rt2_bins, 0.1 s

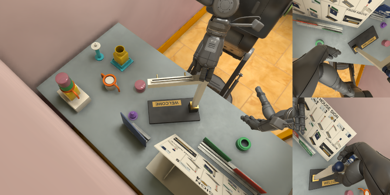R 400 40 1170, -2 8 -100, 98 19 0, 35, tips 15 22 124, 24 72 125, 6 72 125, -10 40 66, -22 39 60. L 422 216 1166, -55 -70 -45, -45 -20 87, 96, tips 15 12 123, 21 -106 124, 4 -106 125, -13 -107 122, -28 -104 102. Base. Camera 852 111 1826, -34 -26 -90, -59 81 0

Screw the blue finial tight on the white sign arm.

0 128 129 128 128 128 128 163 128 128 128 128 128 128 128 128 128 128 128 128 128 128 128 128 129 128 128 128 128 0 128 128 128 128 128 128 128 128 128 128 128 128 128 128 128 128 128 128
